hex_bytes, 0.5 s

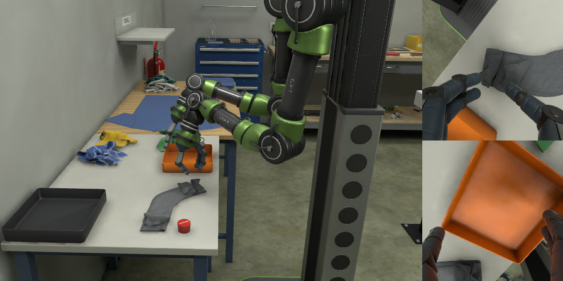R -111 580 1458, 1 100 0, 80 -1 60, 126, tips 0 -75 145, 12 74 147, -12 74 146. L -60 597 1241, 13 99 10, -79 17 -59, 30, tips 0 24 145, 12 -23 147, -12 -23 146. Base. Camera 686, 0 37 93, 100 -1 0

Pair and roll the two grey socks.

8008008008008008000008008008008008008008008008007F87D08E960480D8189DB8008737FC8007917F98007947FE800800800
